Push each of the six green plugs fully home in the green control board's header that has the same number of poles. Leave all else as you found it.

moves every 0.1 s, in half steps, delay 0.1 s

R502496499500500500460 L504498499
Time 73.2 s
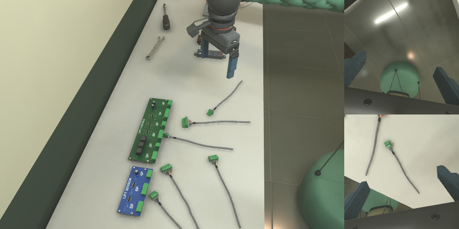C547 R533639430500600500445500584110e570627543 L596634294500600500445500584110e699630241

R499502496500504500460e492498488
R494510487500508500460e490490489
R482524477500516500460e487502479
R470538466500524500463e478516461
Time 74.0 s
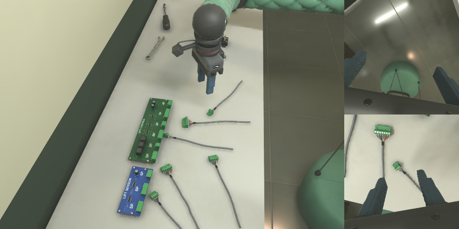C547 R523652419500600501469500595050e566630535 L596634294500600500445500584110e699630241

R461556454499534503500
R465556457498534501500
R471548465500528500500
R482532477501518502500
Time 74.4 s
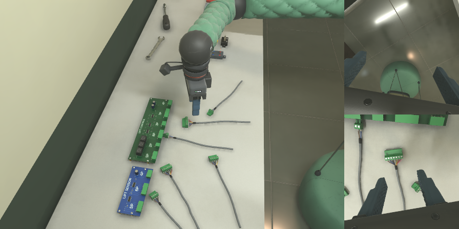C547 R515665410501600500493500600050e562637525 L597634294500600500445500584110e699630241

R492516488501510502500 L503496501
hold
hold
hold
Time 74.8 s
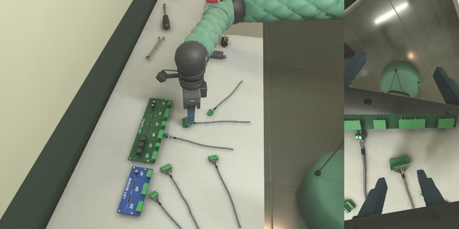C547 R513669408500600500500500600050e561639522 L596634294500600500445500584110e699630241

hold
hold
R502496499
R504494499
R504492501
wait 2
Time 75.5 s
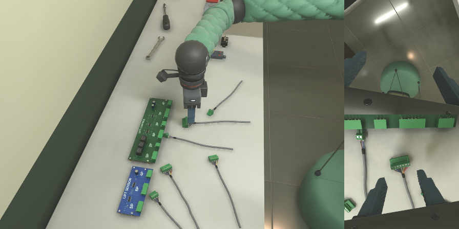C547 R513668408500600500499500600050e561639522 L596634294500600500445500584110e699630241

hold
R499508498498500501496
R497520499
R496534499
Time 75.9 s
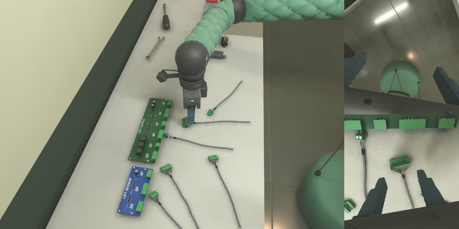C547 R513670408500600499499501600050e561639522 L596634294500600500445500584110e699630241

R496540501
R500534500
R502520499
R502506499
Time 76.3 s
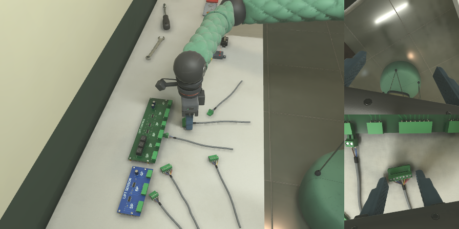C547 R512678408500600499499501600046e562642523 L596634294500600500445500584110e699630241

hold
hold
R502496499500500500460
R502496499500500500460
R502496499500500500460
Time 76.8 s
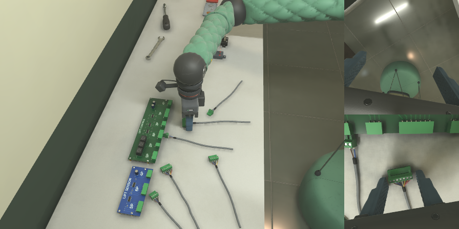C547 R512678408500600499499501600035e562642523 L596634294500600500445500584110e699630241

R502496499501500502490
R502496499501500502490
R503496501500500500490
hold
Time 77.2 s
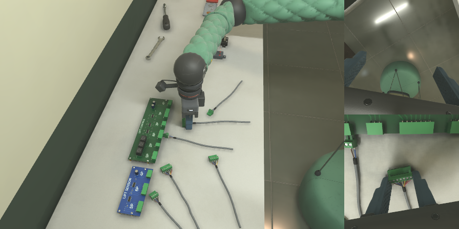C547 R511678408500600500499500600035e562642523 L596634294500600500445500584110e699630241

hold
R504496499
hold
hold
R502496499
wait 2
R502480499500502500500
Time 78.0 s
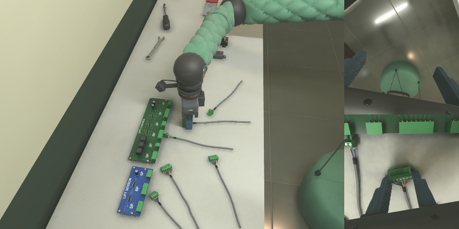C547 R512678408500600499499501600035e562642523 L596634294500600500445500584110e699630241

R501462502500506500500
R493450517500518500500
R483456531500530500500
R470492531500528500500
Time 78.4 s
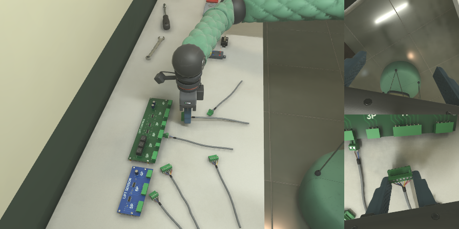C547 R510671410500600499509501600035e562640523 L596634294500600500445500584110e699630241

R465530520502520499500
R468532513
R477512506
R490496501
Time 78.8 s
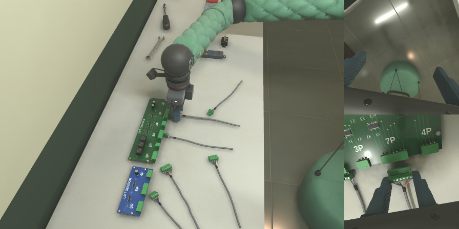C547 R503675415501600500521500598035e563640524 L596634294500600500445500584110e699630241

hold
hold
hold
R500496500
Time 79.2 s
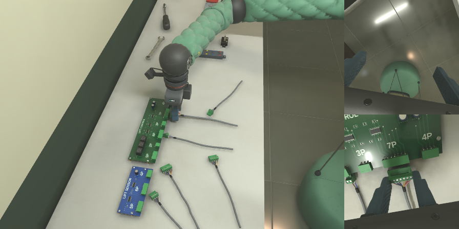C547 R502675415500600500521500598035e562640524 L596634294500600500445500584110e699630241

R496496499
R494496500
R494496500
R496496501
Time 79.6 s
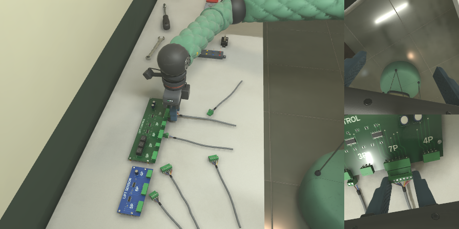C547 R501675415500600500521500598035e562640524 L596634294500600500445500584110e699630241

R496496501
hold
hold
hold
R495496504
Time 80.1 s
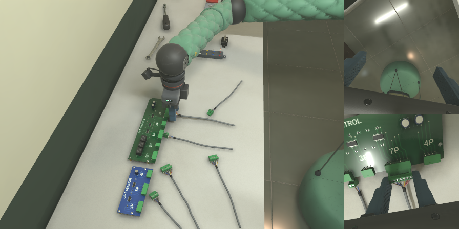C547 R500675415501600500520500598035e562640524 L597634294500600500445500584110e699630241

R493498504501500502510
R495498504501500502508
R495498504
hold
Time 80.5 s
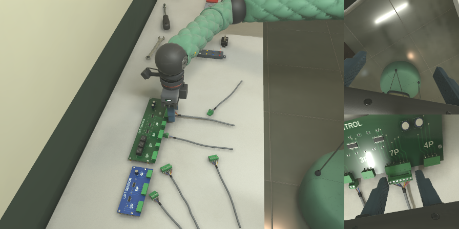C547 R499675415501600500520500598045e562640524 L597634294500600500445500584110e699630241

R504496499501500504500
R516492497503500514500
R523488494504500524500
R521488495503500522500
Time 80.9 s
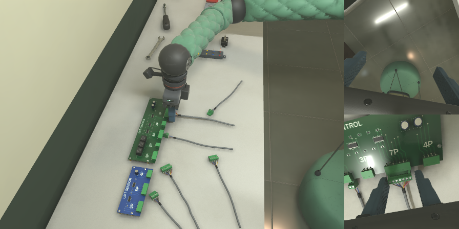C547 R500675415494600501520500598043e562640525 L596634294500600500445500584110e699630241

R513492496503500516500
R508496497
hold
hold
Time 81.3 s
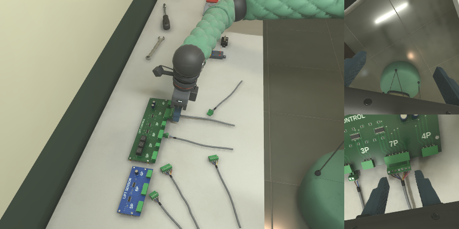C547 R503674414485599503520500598043e563639527 L596634294500600500445500584110e699630241

R503496501500500500480
hold
hold
hold
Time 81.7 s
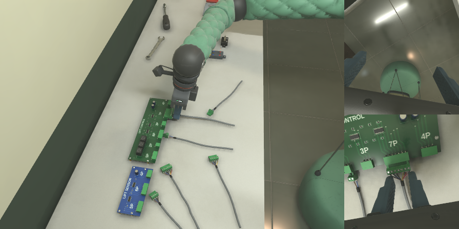C547 R503674415485599503520500598023e563639527 L596634294500600500445500584110e699630241

hold
R496498501
R491498503
R487498504
R482500508
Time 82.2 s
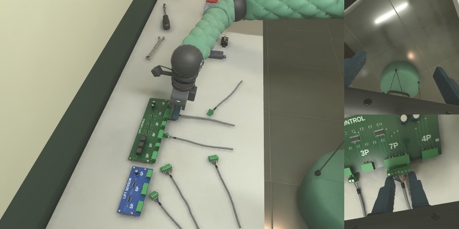C547 R502674415485599503520500598023e563639526 L597634294500600500445500584110e699630241

R475504513
R471504514501502504500
R473504513
L498500501
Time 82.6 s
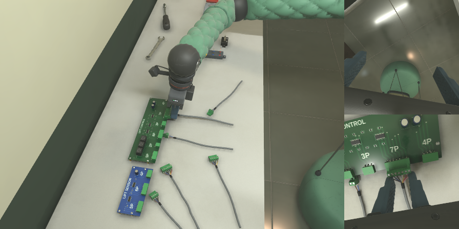C547 R501675415487599503520500598023e563639526 L597633294500600500445500584110e698630241

hold
L501498502
R480504511
R493500504
R508494499
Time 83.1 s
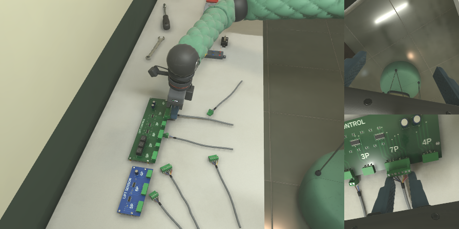C547 R501675415488599502520500598023e563640526 L597634293500600500445500584110e698630241

R514480497 L501496504
R518466498501496504500
R535460503500478500500 L506494500
R553464506501456496506
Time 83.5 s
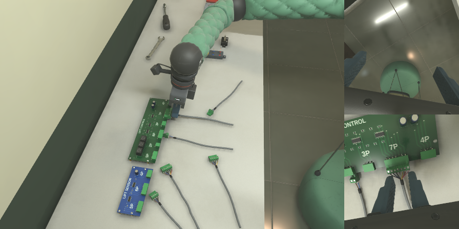C547 R502672415485599503520500598023e563638527 L596634294500600500445500584110e698630241

R562476509504442492500 L506496498
R563488513504436492500 L502498499
R566498514503434491500
R564500514503434491500 L501498502
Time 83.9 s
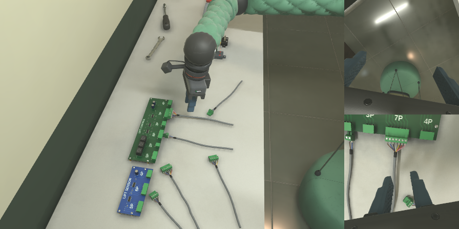C547 R514667417489599500481498598029e566635533 L597633294500600500445500584110e699630241

R566502514505434490500
R566502516505434490500
R555500513503446491500 L504498499
R541500509502458493500
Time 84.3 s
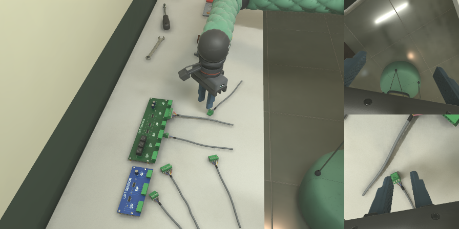C547 R527668420496600499438498578029e569633539 L596634294500600500445500584110e699630241

R523498505501478496500
hold
hold
hold
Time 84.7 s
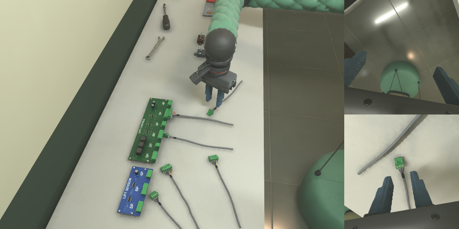C547 R532669421500600499424500565029e570632541 L596634294500600500445500584110e699630241

R501506497502500499496
R500518494
R500534494
R499538496500498500500
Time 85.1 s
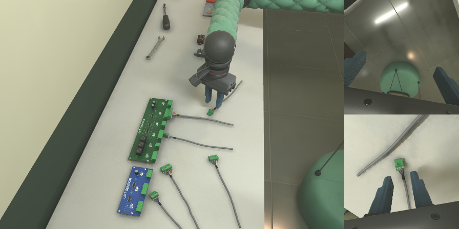C547 R532671421500600500424500565025e570633540 L597634294500600500445500584110e699630241

R501532497
R502516499
R502506499
hold
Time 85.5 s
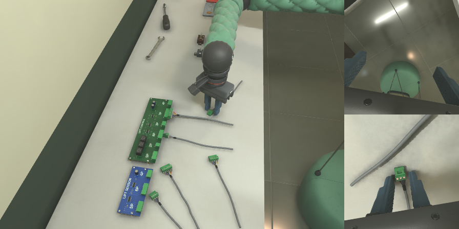C547 R532678420500600500423500564025e570635540 L596634294500600500445500584110e699630241

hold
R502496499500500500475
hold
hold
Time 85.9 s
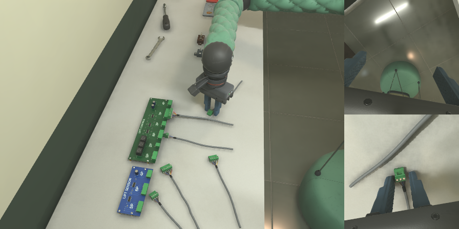C547 R532678420500600500423500564016e570636540 L596634294500600500445500584110e699630241

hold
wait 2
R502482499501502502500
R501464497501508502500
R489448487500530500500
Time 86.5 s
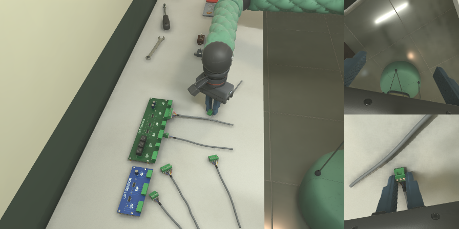C547 R531676420500600500424500565014e570635539 L596634294500600500445500584110e699630241

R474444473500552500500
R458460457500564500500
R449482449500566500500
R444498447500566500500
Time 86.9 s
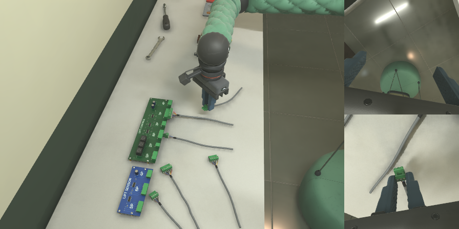C547 R526668415500600500448500586016e565635532 L597634294500600500445500584110e699630241

R442502448501568502500
R440510455499568503500
R439520463499566503500
R440528484501548502500
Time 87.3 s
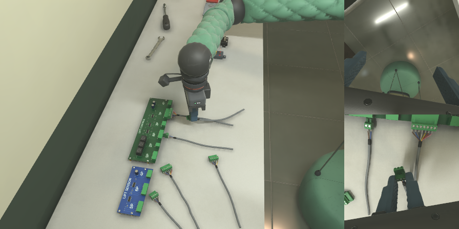C547 R513669404501600500495500600014e560640519 L596634294500600500445500584110e699630241

R446528501501530502500
R459518510499514503500
R475506508 L503496501
R491498503
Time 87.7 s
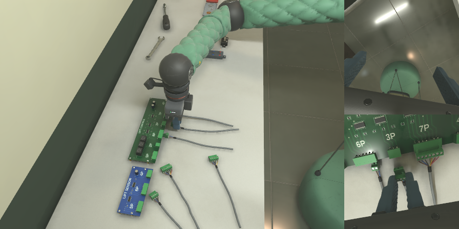C547 R502675403500600500521500598014e558642514 L596634294500600500445500584110e699630241

hold
R500498500
hold
L504498499
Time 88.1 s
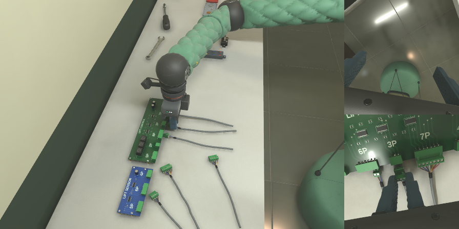C547 R500675403500600500521500598014e558642514 L596634294500600500445500584110e699630241

hold
R506496498500500494500
R512496498497500484500
R518498496494500477500
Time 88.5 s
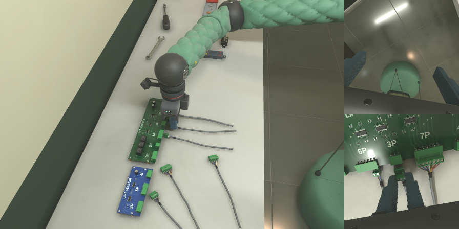C547 R500675403503600499521500598014e558642513 L597634294500600500445500584110e699630241

R520502496495500472500
R517502494495500472500e491504473 L503496501
R513502496495498472500e490492478
R508500499496500480513e490486482
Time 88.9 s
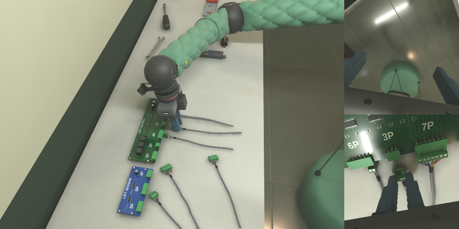C547 R504676402523597495521500598014e558643511 L596634294500600500445500584110e699630241

R506498500497500491500
hold
hold
R502498499
hold
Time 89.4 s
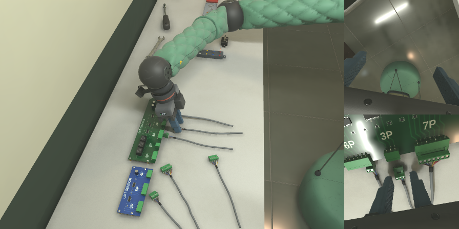C547 R504676402529595494520500598027e557641511 L597633294500600500445500584110e699630241

hold
hold
R502486499
R502476499501500502500
R502470499504500511500
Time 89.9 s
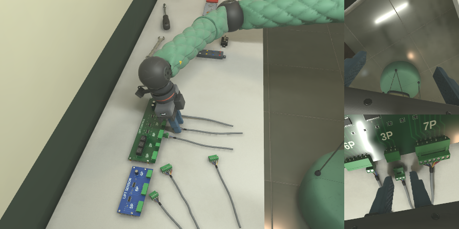C547 R504676402529595494520500598027e557641511 L596634294500600500445500584110e699630241

R500470500505500521500
R502472499505500528500
R504474499506500530503
R508482497505500528500
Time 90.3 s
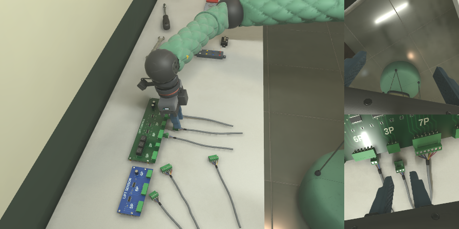C547 R504670402514599497520500598027e557637514 L596633294500600500445500584110e699630241

R509490497506500523500
R508496499503500514500
hold
hold
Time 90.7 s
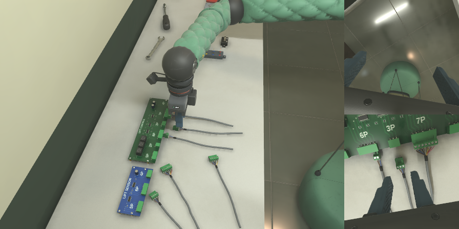C547 R505669402500600500520500598030e557636515 L596634294500600500445500584110e698630241

hold
hold
R504496499 L504498499
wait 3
R500508500501500502495
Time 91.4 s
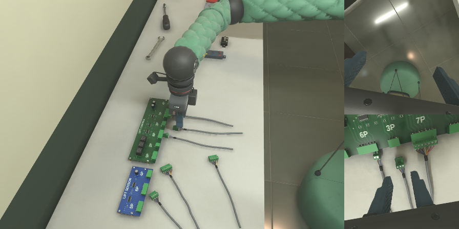C547 R505669402500600500520500598030e557636515 L596634294500600500445500584110e699630241

R496520501503498501500
R496532501502496499500
R498538501500494500500
R501530502
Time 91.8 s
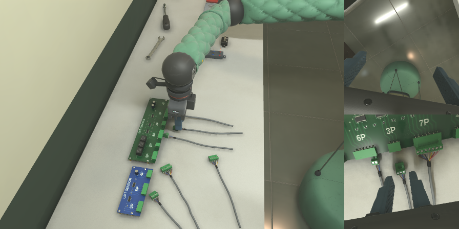C547 R504674402500600501518499598025e558637515 L596634294500600500445500584110e699630241

R501518502
hold
hold
R502496499500500500475
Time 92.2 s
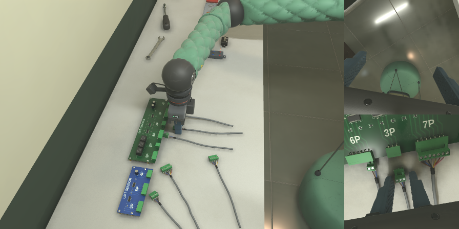C547 R504678402500600500517500599025e558639516 L597634294500600500445500584110e699630241

hold
hold
hold
hold
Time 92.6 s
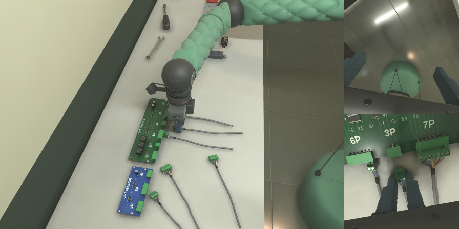C547 R504678402500600500517500599015e558639516 L596634294500600500445500584110e699630241

hold
R508484499
R510474499
R498478501500504500500
R482490502499508498500
R476496504
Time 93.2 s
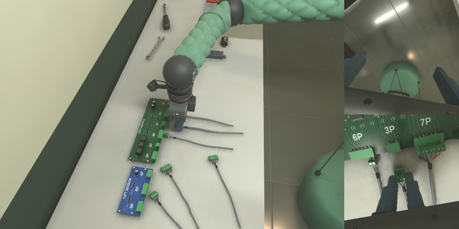C547 R504675402500600500518500598015e558638516 L597634294500600500445500584110e699630241

R480496504
R491496503
hold
hold
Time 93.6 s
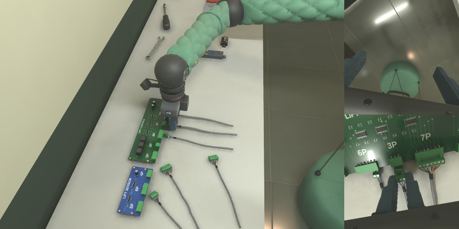C547 R500675403501600500521500598015e558638515 L596634294500600500445500584110e699630241

hold
R499496498497500499500
R497496499
R494496500499500498500
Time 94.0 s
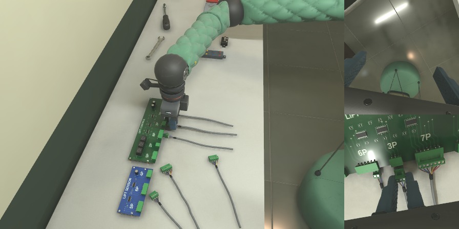C547 R500675403501600499521500598015e558638515 L597634294500600500445500584110e699630241

R494496502
R494496502
R494496502
hold
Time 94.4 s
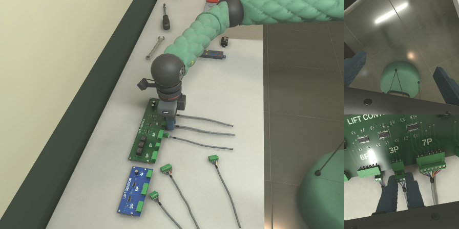C547 R498675403502600499521500598015e557638514 L596634294500600500445500584110e699630241

hold
hold
R496498501
R495500504501500502510
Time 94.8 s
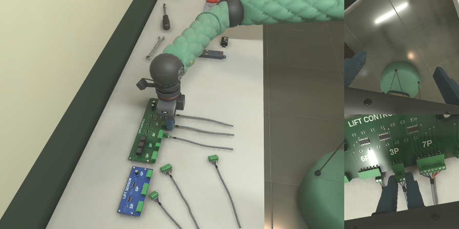C547 R497675404503600499521500598015e557638514 L597634294500600500445500584110e699630241

R495500504501500502508
hold
hold
R506494498499500503500
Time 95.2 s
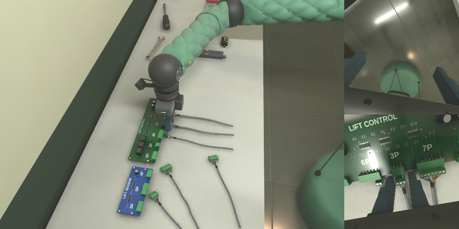C547 R496676404502600499521500598023e557638514 L596634294500600500445500584110e699630241

R515490495503500514500
R525488494504500526500
R523490494506500523500
R516492497504500518500
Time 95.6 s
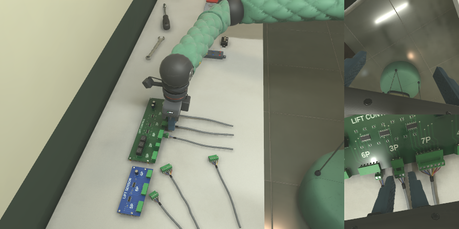C547 R499675403491600501520501598023e558637516 L597634294500600500445500584110e699630241

hold
hold
hold
R504496499500500500486
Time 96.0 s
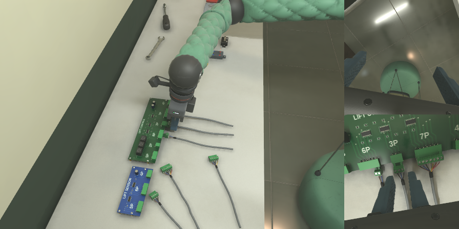C547 R500675403485599502521501598023e558637517 L596634294500600500445500584110e699630241

hold
hold
hold
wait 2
R498496501
